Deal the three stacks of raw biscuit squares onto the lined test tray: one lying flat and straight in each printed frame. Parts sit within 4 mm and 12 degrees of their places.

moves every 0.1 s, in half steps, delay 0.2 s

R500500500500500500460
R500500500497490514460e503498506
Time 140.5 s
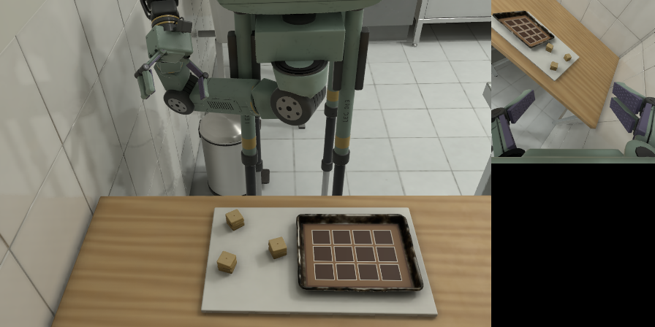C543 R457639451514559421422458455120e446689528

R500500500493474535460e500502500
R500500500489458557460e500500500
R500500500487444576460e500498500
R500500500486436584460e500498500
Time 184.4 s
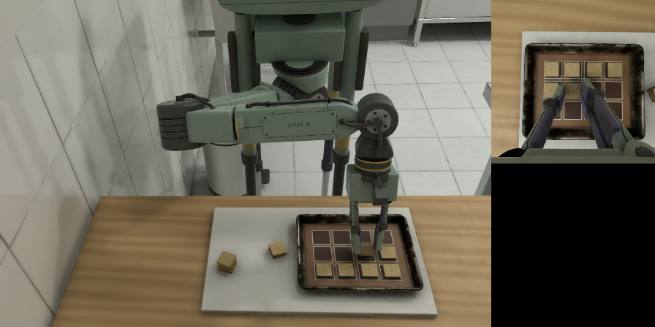C543 R548683386498593463400500505028e462640428

hold
hold
R500500500500500500503
hold
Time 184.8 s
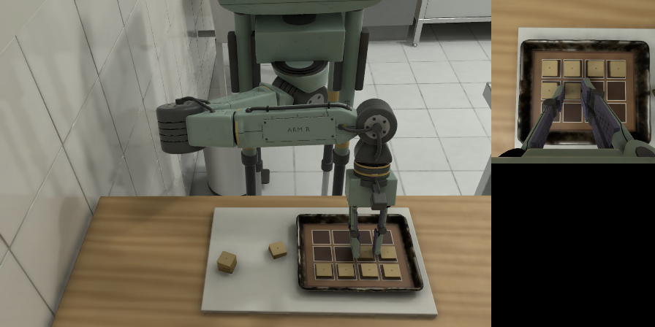C543 R548685386498593463400500505028e462641427

R500496500
R500480500e501484506
R496464500500498500500
R478458502500492500500
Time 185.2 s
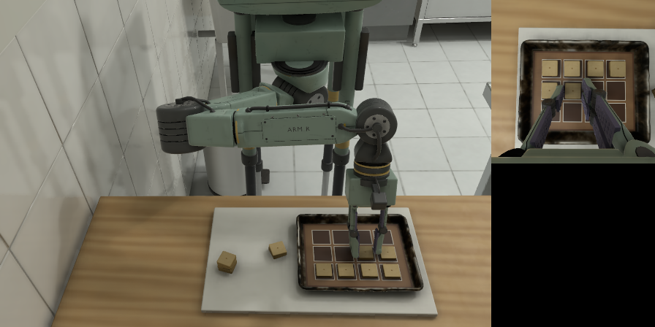C543 R548683386498593463400500505031e462639428

R454464502500484500500
R430474505500480498500
R416484506500478498500e436546566
R410492507500480500500e439548572
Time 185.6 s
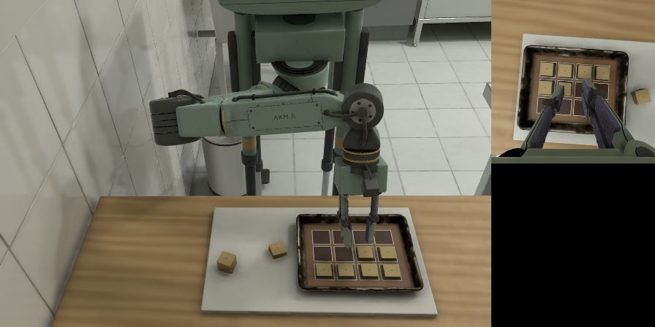C543 R539675387502593462400500495031e454642435

R406498507500480502500e443554574
R406502507500480502500e451560571
R410506507500480500500e461556570
R422512506500480500500
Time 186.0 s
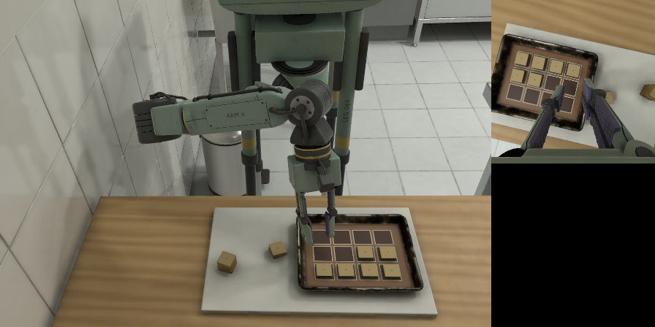C543 R520675388508593463402500480031e442654451

R436514504500482502500
R460516502500488502500
R478516502500492502500
R492510501
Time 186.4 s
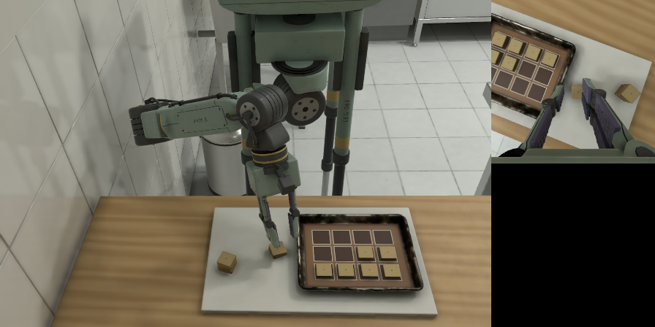C543 R506677389513592464405500468031e437664461

hold
R500500500
hold
R500502500500500500504
R500512500502506500500
R500524500502512500500
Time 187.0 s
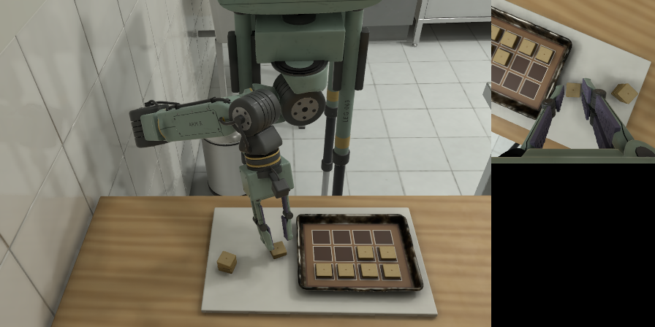C543 R505679390513593464406500466031e437666462

R500526500500510500500
R500522500
hold
R500504500
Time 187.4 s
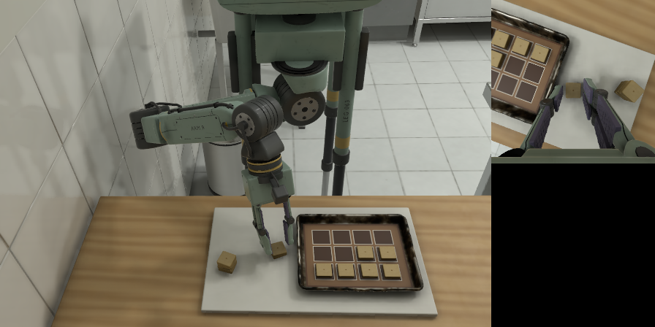C543 R505683389511593464404500472035e437668463

hold
hold
R500500500500500500491
hold
hold
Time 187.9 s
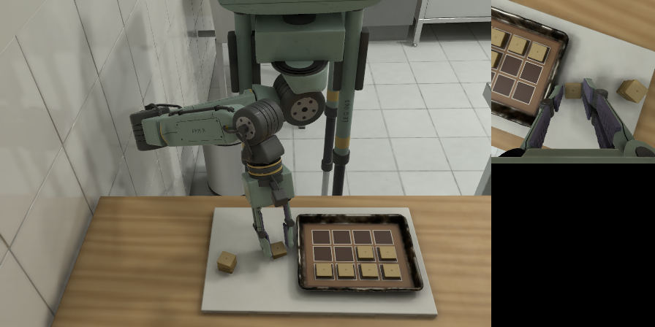C543 R505684390511593464404500472034e437668463

hold
R500492500
R500476500500500500497e502478498
R512464499500506500500e505466485
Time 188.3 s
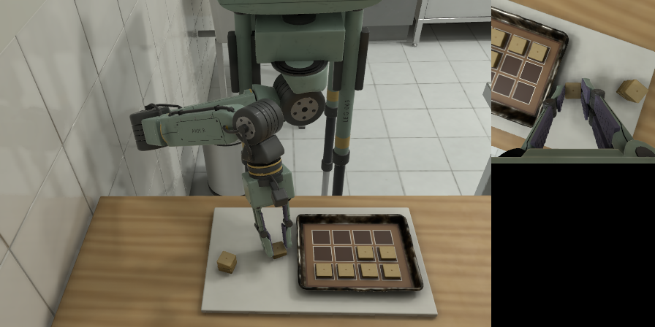C543 R505683390511593464404500472028e437668463

R532460497500514500500e513448469
R556466495500520500500e521440452
R578476492500522500500e532434437
R590490493500522500500e541434430
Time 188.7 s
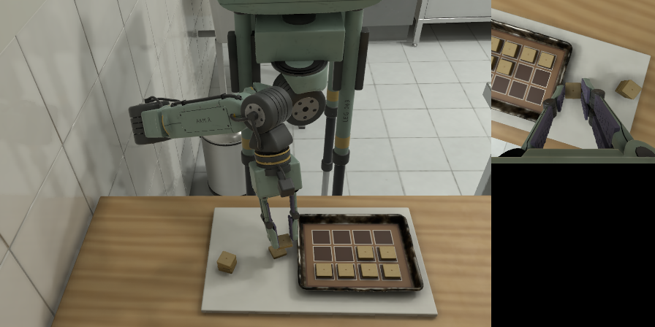C543 R512676389507593463402500480028e439658457

R598500492500522500500e549438425
R588510493500520498500e552450433
R570518493500518498500
R550522495500516498500
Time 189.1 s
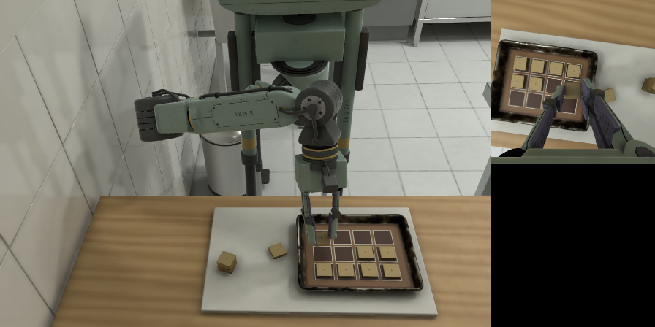C543 R530675387501593463400500496028e449645442

R528522499500512500500
R510516501500506500500
hold
R500502500500500498500
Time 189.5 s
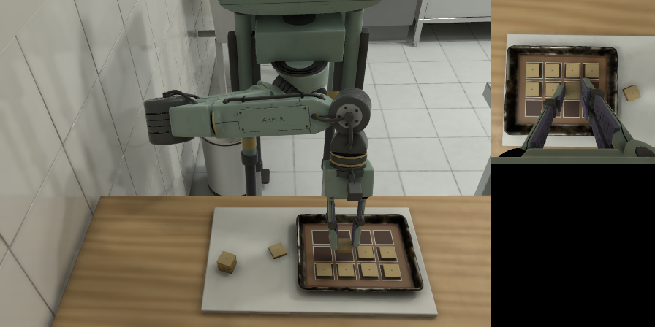C543 R538680387498593463400500505028e455642435

hold
hold
R500510498500498500500
R500520498500496500500
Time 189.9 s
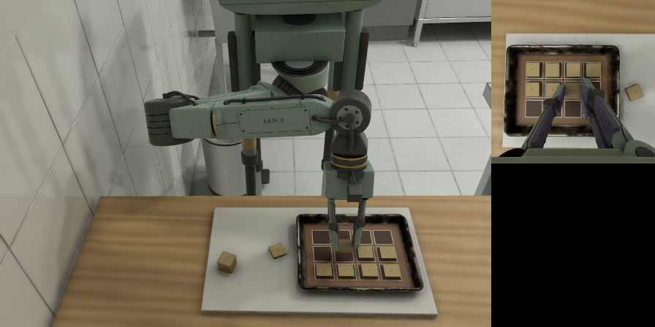C543 R538680387499593463400501505028e454643435

R500524500
R500520500
R500514500
R500506500
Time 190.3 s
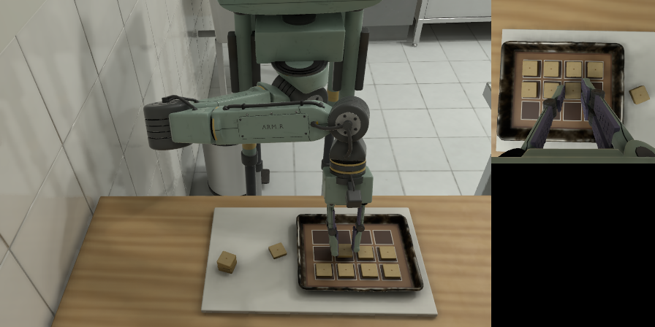C543 R538684387499593463400501504028e454645435

hold
hold
R500498500500500500503
hold
R500490500
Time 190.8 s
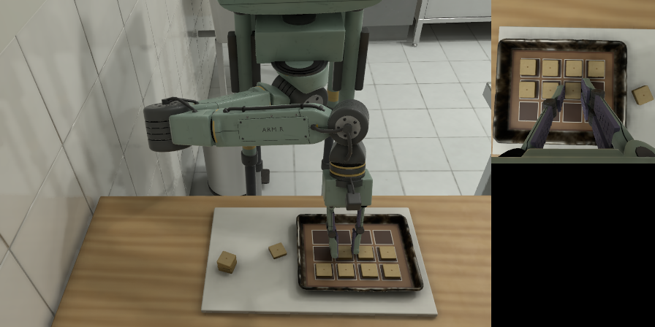C543 R538685387499593463400501504028e453646435

R500472500e504480504
R488460501500494500500
R466460503502486502500
R442472504502482502500
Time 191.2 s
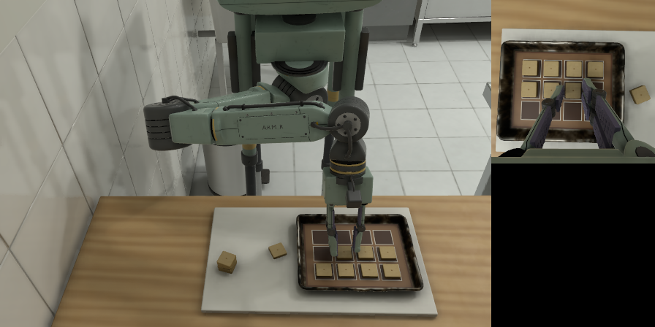C543 R538681387499593463400500503031e453643436

R422482504502480500500
R410492507504480500500e448550569
R408502507504480502500e455548571
R418510506504480502500e468544559
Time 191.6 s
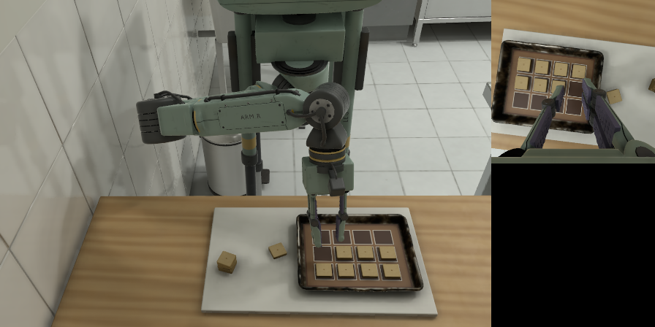C543 R524675388504593464401500489031e444651448

R430514505504482502500
R450518503502486502500
R474520503500490502500
R488516501500494502500
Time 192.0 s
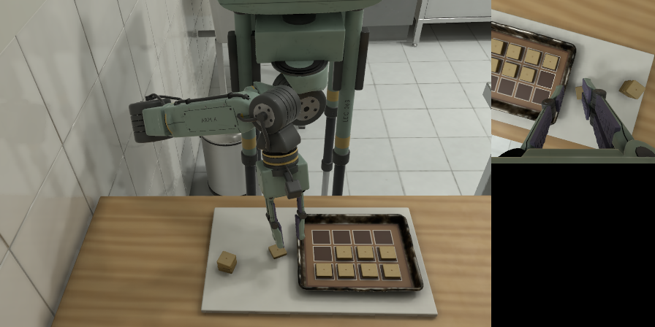C543 R508677389508594468403500476031e438661459

hold
hold
R500500500
hold
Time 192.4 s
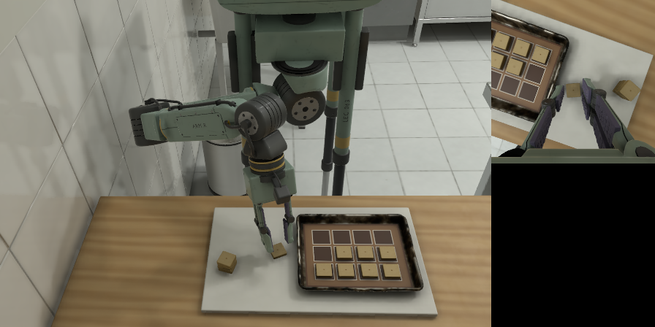C543 R505680389509594468404499472031e438663460

R500508500502494500504
R500520500502486498500
R500526500500486498500
R498524500
R500518500
